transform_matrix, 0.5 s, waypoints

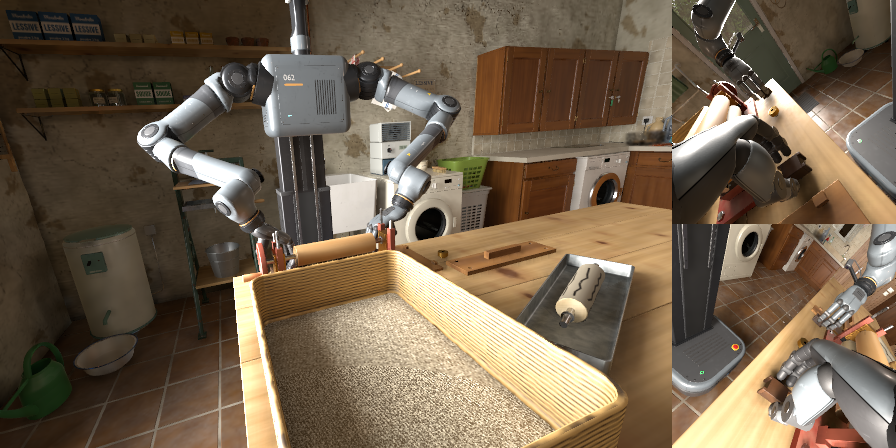R 368 -206 832, 2 -9 -100, -10 99 -9, 33, tips 17 22 124, 26 72 125, 6 72 125, -15 71 121. L 384 103 831, 0 -2 -100, 3 100 -2, 33, tips 16 -22 123, 26 -71 125, 6 -71 125, -15 -71 121. Base. Camera 1149 -296 1163, -91 31 -28, 34 94 -6
right matrix: -0.995 -0.101 0.022 0.368 -0.103 0.991 -0.091 -0.206 -0.013 -0.093 -0.996 0.832; gripper: 0.033; thumb: 0.017 0.022 0.124; index: 0.026 0.072 0.125; middle: 0.006 0.072 0.125; ring: -0.015 0.071 0.121
left matrix: -1.000 0.031 0.001 0.384 0.031 0.999 -0.018 0.103 -0.002 -0.018 -1.000 0.831; gripper: 0.033; thumb: 0.016 -0.022 0.123; index: 0.026 -0.071 0.125; middle: 0.006 -0.071 0.125; ring: -0.015 -0.071 0.121
base: 0.000 0.000 0.000

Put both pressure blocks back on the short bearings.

right matrix: -0.995 -0.101 0.023 0.368 -0.103 0.991 -0.091 -0.206 -0.013 -0.093 -0.996 0.824; gripper: 0.032; thumb: 0.017 0.024 0.124; index: 0.026 0.070 0.125; middle: 0.006 0.070 0.125; ring: -0.015 0.070 0.121
left matrix: -1.000 0.030 0.001 0.384 0.030 0.999 -0.018 0.103 -0.002 -0.018 -1.000 0.823; gripper: 0.032; thumb: 0.016 -0.023 0.123; index: 0.026 -0.070 0.125; middle: 0.006 -0.069 0.125
